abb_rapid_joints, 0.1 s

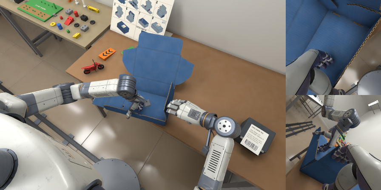R joints 18 34 -6 100 95 -87 -80, 488 -189 903, 23 42 -88, -16 90 40, 70, tips 15 4 124, 21 89 125, 4 89 125, -12 90 122, -28 92 108. L joints 40 15 -58 104 38 -107 58, 420 7 819, -49 5 -87, -86 9 50, 75, tips 15 -3 124, 20 -93 125, 4 -94 125, -12 -89 122, -28 -91 108. Torso joints 687. Base. Camera 177 -250 1588, 40 31 -86, 55 -83 -5
T_ROB_R: MoveAbsJ [18.5,33.5,-5.7,100.1,95.3,-87.1,-79.8], vmax, fine, tool0;
T_ROB_R: g_MoveTo 70.2;
T_ROB_R: Set_thumb [15.0,4.0,124.1];
T_ROB_R: Set_index [20.9,89.2,125.3];
T_ROB_R: Set_middle [3.8,89.2,125.4];
T_ROB_R: Set_ring [-12.3,90.3,121.9];
T_ROB_R: Set_little [-27.8,91.8,108.3];
T_ROB_L: MoveAbsJ [40.3,14.8,-57.9,104.0,37.7,-106.8,58.3], vmax, fine, tool0;
T_ROB_L: g_MoveTo 75.4;
T_ROB_L: Set_thumb [15.3,-2.7,124.3];
T_ROB_L: Set_index [20.4,-92.6,125.2];
T_ROB_L: Set_middle [4.0,-93.6,125.3];
T_ROB_L: Set_ring [-12.3,-88.6,121.8];
T_ROB_L: Set_little [-27.6,-90.6,108.5];
Set_torso [686.9];
Set_base [0.0,0.0,0.0];

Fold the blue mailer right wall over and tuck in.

T_ROB_R: MoveAbsJ [26.6,31.5,-10.7,90.9,96.7,-92.6,-84.9], vmax, fine, tool0;
T_ROB_R: g_MoveTo 71.0;
T_ROB_R: Set_thumb [15.1,4.0,124.1];
T_ROB_R: Set_index [20.9,91.4,124.9];
T_ROB_R: Set_middle [3.8,90.0,124.9];
T_ROB_R: Set_little [-27.7,91.8,108.6];
T_ROB_L: MoveAbsJ [39.8,14.7,-58.1,102.9,38.7,-106.9,57.7], vmax, fine, tool0;
T_ROB_L: g_MoveTo 74.6;
T_ROB_L: Set_thumb [14.7,-3.7,124.4];
T_ROB_L: Set_index [21.4,-92.4,125.6];
T_ROB_L: Set_middle [3.9,-94.1,125.7];
T_ROB_L: Set_ring [-12.4,-88.3,121.8];
T_ROB_L: Set_little [-27.6,-90.9,108.3];
Set_base [0.0,-0.1,0.0];
